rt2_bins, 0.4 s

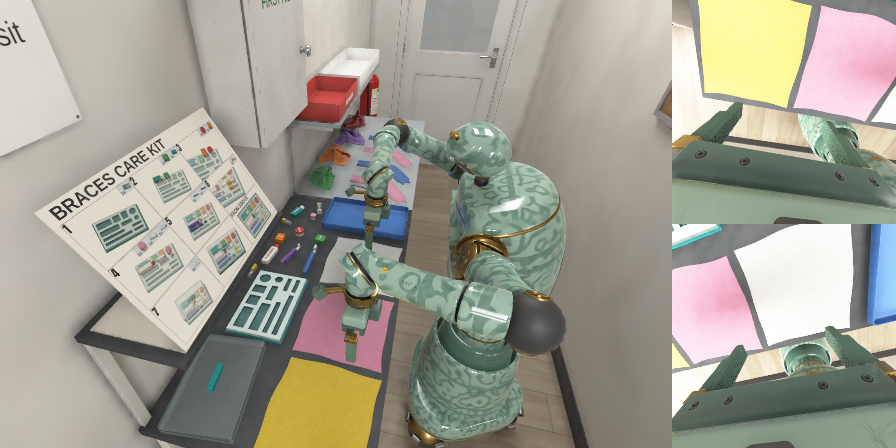R 408 53 185, 0 0 -100, 0 -100 0, 110. L 362 440 205, 0 0 -100, 0 -100 0, 110. Base. Camera 268 928 887, 23 -77 -60, -96 -29 0

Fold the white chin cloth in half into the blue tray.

0 127 128 128 128 128 128 0 127 128 128 128 128 128 0 98 106 139
